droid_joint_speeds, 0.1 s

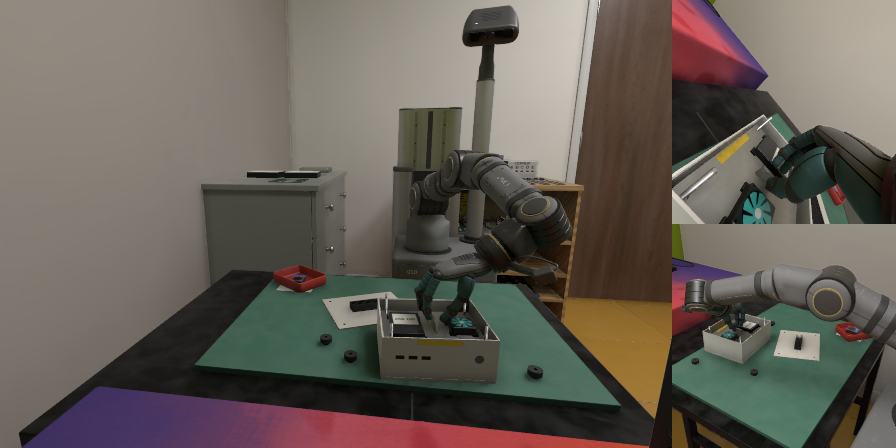R joints -17 60 -4 47 -49 84 105, 623 -11 747, 1 -28 -96, 15 -95 28, 14, tips 13 26 104, 20 52 105, 5 53 105. Torso joints 337. Base. Camera 1182 -65 1010, -96 -19 -21, -20 98 0

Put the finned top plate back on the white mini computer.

[0.01, -0.18, 0.01, 0.05, -0.02, 0.05, -0.13, 0.72, 0.000, -0.046, 0.000, 0.000, 0.046, 0.000, 0.001, 0.047, 0.003, 0.000, 0.000, 0.000, 0.00]
